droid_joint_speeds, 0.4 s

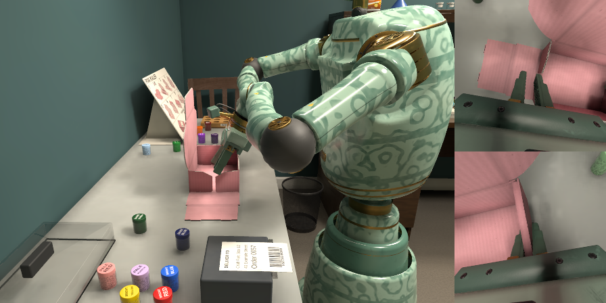R joints 87 32 -108 118 60 -92 126, 489 -105 802, 55 1 -84, 2 -100 1, 9. L joints 73 38 -80 129 80 -119 126, 459 132 869, 47 2 -88, 3 -100 0, 16. Torso joints 264. Base. Camera 396 953 1207, 5 -94 -33, -100 -4 -1

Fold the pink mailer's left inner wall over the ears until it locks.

[0.00, 0.00, 0.00, 0.00, 0.00, 0.00, 0.00, 1.00, 0.09, 0.47, 0.20, -0.58, 0.98, 0.17, -0.99, 0.86, -0.001, 0.000, 0.000, 0.000]
